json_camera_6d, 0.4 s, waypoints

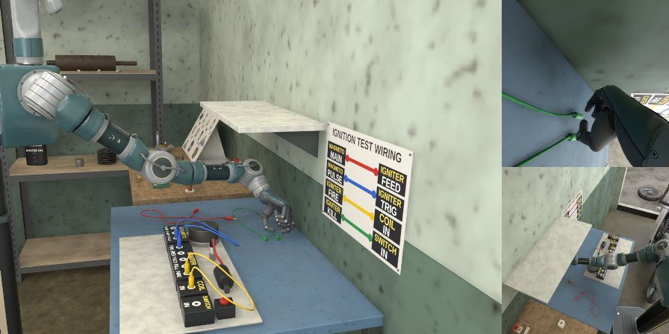R 84 210 1464, -9 93 -37, 99 5 -11, 8, tips 17 31 106, 18 63 108, 7 44 74, -10 40 66, -21 39 59. Base. Camera 584, 2 -97 -25
{"arm": {"position": [0.084, 0.210, 1.464], "rotation": [0.079, 0.377, 0.923, 0.993, 0.051, -0.106], "gripper": 0.008, "thumb": [0.017, 0.031, 0.106], "index": [0.018, 0.063, 0.108], "middle": [0.007, 0.044, 0.074], "ring": [-0.010, 0.040, 0.066], "little": [-0.021, 0.039, 0.059]}, "base": [0.000, 0.000, 0.000]}

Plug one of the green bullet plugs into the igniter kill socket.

{"arm": {"position": [0.082, 0.232, 1.470], "rotation": [0.079, 0.377, 0.923, 0.993, 0.051, -0.106], "gripper": 0.008, "thumb": [0.017, 0.031, 0.107], "index": [0.018, 0.063, 0.108], "middle": [0.007, 0.044, 0.073], "ring": [-0.010, 0.040, 0.066], "little": [-0.021, 0.039, 0.059]}, "base": [0.000, 0.000, 0.000]}
